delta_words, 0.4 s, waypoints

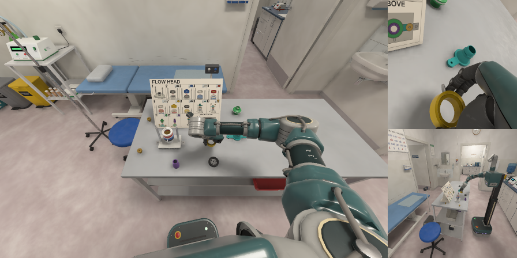R 95 591 384, -1 100 0, 87 1 49, 49, tips 15 11 124, 24 74 125, 6 75 126, -10 41 57, -21 41 52. Base. Head -10 52. Camera 1516, 0 78 62, 100 0 0

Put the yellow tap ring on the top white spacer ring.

R left 40 up 40 away 10 ccw 34 close 15t500513499i499494499m500493498r499502498l500501498 B500500500
